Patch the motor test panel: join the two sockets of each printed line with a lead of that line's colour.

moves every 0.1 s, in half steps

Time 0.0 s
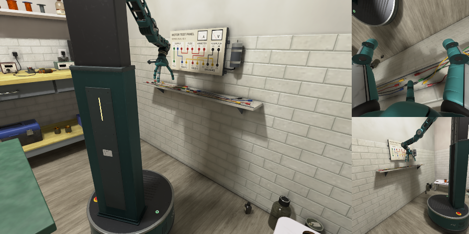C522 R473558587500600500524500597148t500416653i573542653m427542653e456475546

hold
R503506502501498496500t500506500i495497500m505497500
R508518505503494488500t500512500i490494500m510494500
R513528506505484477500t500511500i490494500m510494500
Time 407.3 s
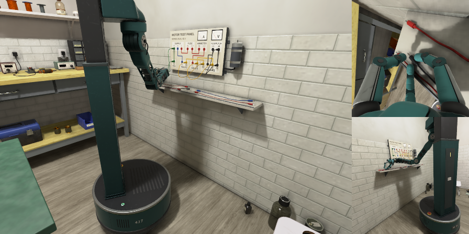C522 R445577671457565563537576446021t500481653i516509653m484509652e458561562

R512506508t500503500i497498500m502499500
R508506505t500504500i496498500m504498500
R503510502t500505500i496498500m504498500
R500510500t500505500i495497500m504498500
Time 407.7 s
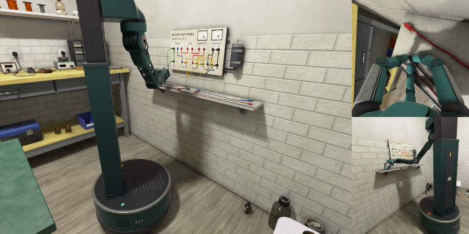C522 R446578672458565563537576446014t500485652i513508653m487508652e459560563

R500508500t500505500i500500499m499500500
Rt500503499i495497498m505497498
Rt500506497i490494495m510494495
R500506500t500507496i487492494m512493494
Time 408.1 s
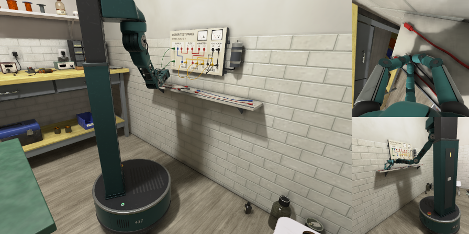C522 R446579672458565563537576446007t500491651i511507652m488507652e459560563

Rm512493494
Ri488493493
hold
hold
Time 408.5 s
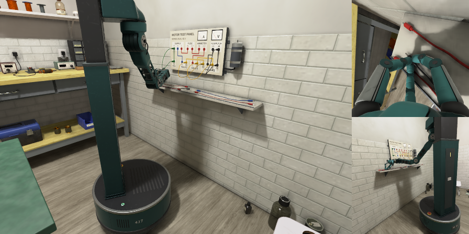C522 R446579672458565563537576446003t500496649i511506653m489507652e459560563

hold
hold
R497496498501498498500
R490488493503492495500
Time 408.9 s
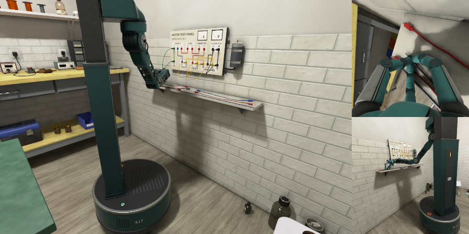C522 R446578671458565563537576446003t500496649i511506653m489507652e459560563

R469486482515476484500
R452490471526462471500
R453502469524464475500
R466508478515474484500
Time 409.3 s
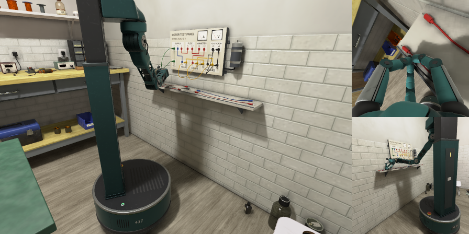C522 R439577667455564562556575465003t500496649i511506653m489507652e457562561

R483508489507488493500t500498500i491495495m509495495
Rt500493502i498499498m502499498
Rt500489504i502501500m498501500
Rt500491503i503501500m498501500
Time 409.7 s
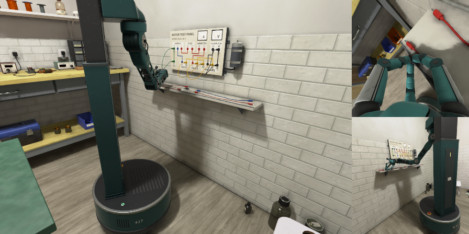C522 R436578665453563562563573473009t500489651i512507653m488507652e457562561

Rm498501501
hold
R500502500500508500500m499500500
R500502500500514500500
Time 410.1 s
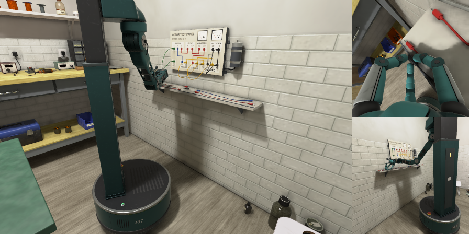C522 R436578665455563563562573471015t500484652i514508653m486508653e457563560

R500502500500512500500
R500502500t500503500i497498500m503498500
Rt500505500i495497500m504497500
Rm505497500
